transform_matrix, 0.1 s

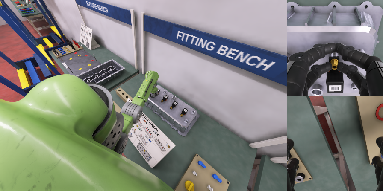R 147 -493 168, 0 0 -100, 42 91 0, 126, tips 18 -74 147, 18 74 147, -18 74 147, -18 -74 147. L 568 313 96, 13 -2 -99, 16 99 0, 0, tips 19 5 145, 18 -5 145, -18 -12 145, -18 11 146. Base. Head 38 53. Camera 91 46 808, 47 37 -80, 61 -79 0
right matrix: -0.905 0.424 0.000 0.147 0.424 0.905 -0.004 -0.493 -0.002 -0.004 -1.000 0.168; gripper: 0.126; thumb: 0.018 -0.074 0.147; index: 0.018 0.074 0.147; middle: -0.018 0.074 0.147; ring: -0.018 -0.074 0.147
left matrix: -0.979 0.156 0.132 0.568 0.155 0.988 -0.020 0.313 -0.134 0.001 -0.991 0.096; gripper: 0.000; thumb: 0.019 0.005 0.145; index: 0.018 -0.005 0.145; middle: -0.018 -0.012 0.145; ring: -0.018 0.011 0.146
base: 0.000 0.000 0.000
head: 0.662 0.925

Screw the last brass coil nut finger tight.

right matrix: -0.905 0.424 0.001 0.147 0.424 0.905 -0.004 -0.493 -0.002 -0.003 -1.000 0.168
left matrix: -0.803 0.580 0.137 0.571 0.583 0.812 -0.016 0.319 -0.121 0.067 -0.990 0.097; thumb: 0.019 -0.017 0.132; index: 0.018 0.026 0.124; middle: -0.018 0.020 0.126; ring: -0.018 -0.023 0.125
head: 0.659 0.924
